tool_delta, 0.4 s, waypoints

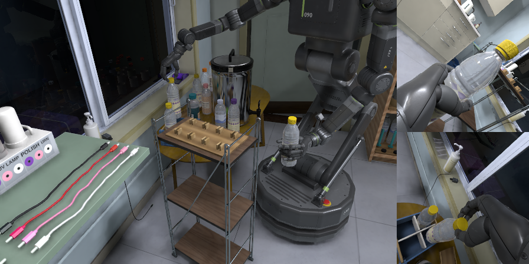R -171 498 1406, 0 100 0, -95 0 -32, 22, tips 15 29 124, 23 66 125, 5 66 125, -10 43 56, -22 42 51. L 307 666 989, -100 1 9, 9 3 100, 27, tips 16 -21 124, 24 -75 128, 4 -51 115, -12 -51 117, -28 -91 108. Base. Camera 1278, -3 51 86, 100 6 0

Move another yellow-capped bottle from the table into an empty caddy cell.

R501499508500500502485t502530488i499486495m500484493r500500500l500500500 L500500500501499500485t501491499i500502500m500503498r500503499l500499500 B500500500
